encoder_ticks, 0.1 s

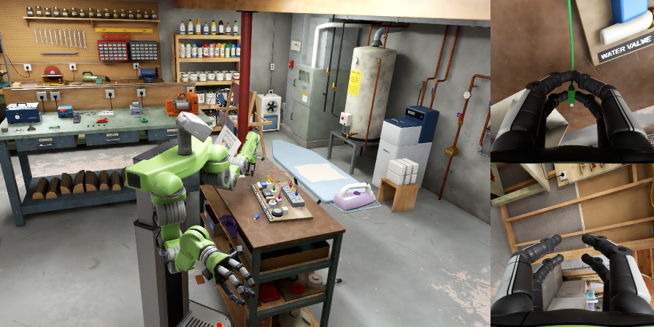R joints 41 -7 96 54 38 -72 22, 579 -535 393, 90 -42 -11, 0 -24 97, 30, tips 18 -23 147, 18 23 147, -18 23 147, -18 -23 147. L joints 96 56 28 26 120 145 130, 4 800 77, -4 -2 -100, 25 -97 1, 0, tips 19 4 147, 18 -5 146, -18 -11 146, -18 10 145. Torso joints 584. Base. Camera 871 -1230 1091, -37 84 -39, 91 42 4
2514,1967,3143,2665,2486,1232,2293,30,18,-23,147,18,23,147,-18,23,147,-18,-23,147,3142,2688,2372,2340,3411,3694,3523,0,19,4,147,18,-5,146,-18,-11,146,-18,10,145,584,0,0,2048

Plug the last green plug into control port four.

2514,1967,3142,2664,2486,1233,2293,30,18,-23,147,18,23,147,-18,23,147,-18,-23,147,3146,2701,2442,2288,3358,3753,3462,0,19,-28,124,18,36,114,-18,30,116,-18,-31,116,584,0,0,2048
